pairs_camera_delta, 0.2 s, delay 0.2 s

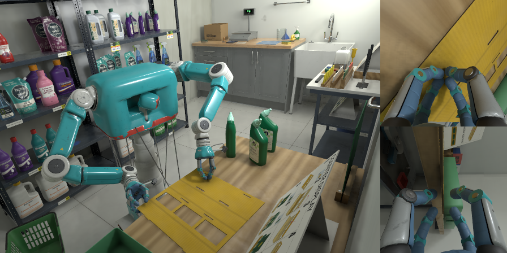R -181 296 932, 45 36 -82, -69 -44 -57, 31, tips 0 -22 123, 22 0 123, 0 22 123, -22 0 123. L 71 209 1029, 11 98 -15, 71 -19 -68, 7, tips 0 12 123, 8 0 121, 0 -8 121, -12 0 123. Base. Camera 666, -8 -89 -44

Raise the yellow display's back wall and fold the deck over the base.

R: position x=+1 y=+0 z=+0 rotation rx=+0.1 ry=-0.2 rz=+0.0 grip=-8 thumb thumb_x=+0 thumb_y=+4 thumb_z=+1 index index_x=-5 index_y=+0 index_z=+0 middle middle_x=+0 middle_y=-5 middle_z=+0 ring ring_x=+5 ring_y=+0 ring_z=+0 | L: position x=+1 y=+6 z=+4 rotation rx=+0.3 ry=-0.1 rz=+0.0 grip=+8 thumb thumb_x=+0 thumb_y=+0 thumb_z=+0 index index_x=+8 index_y=+0 index_z=+4 middle middle_x=+0 middle_y=-8 middle_z=+4 ring ring_x=+0 ring_y=+0 ring_z=+0 | base forward=+0 left=+0 turn_left=+0.0
